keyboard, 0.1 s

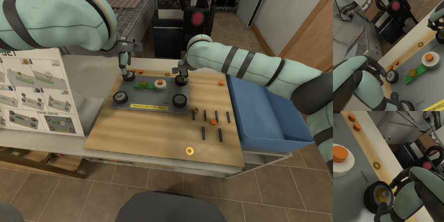R 61 387 450, 0 100 0, -22 0 98, 20, tips 13 17 90, 14 62 91, 5 36 61. L -134 264 352, -2 100 0, 5 0 -100, 23, tips 14 -15 90, 14 -64 91, 5 -37 62. Base. Head 7 42. Camera 445, -2 82 57, 100 3 0

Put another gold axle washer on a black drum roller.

R> d12 r12 s8 z2 L> d19 f7 s4 j2
